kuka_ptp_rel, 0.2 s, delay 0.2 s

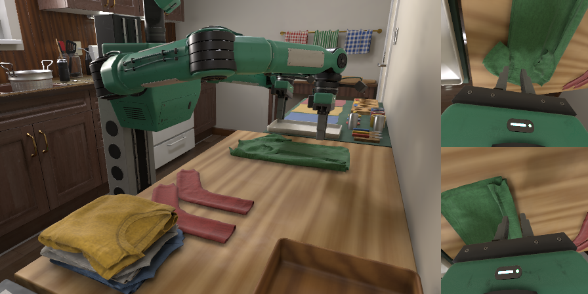R joints 101 15 -100 75 -82 92 -121, 667 -53 103, 0 -14 -99, 0 -99 14, 26. L joints 76 49 -66 120 94 -89 71, 492 150 102, 0 -30 -95, 2 -95 30, 26. Torso joints 502. Base. Camera 778 -946 352, -42 85 -32, 90 44 -1

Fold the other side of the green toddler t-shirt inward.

R: PTP_REL {A1 0.21, A2 2.48, A3 0.87, A4 6.54, A5 0.46, A6 -0.95, A7 4.19}
L: PTP_REL {A1 1.52, A2 -0.99, A3 -0.30, A4 -3.59, A5 0.12, A6 -2.79, A7 -2.34}
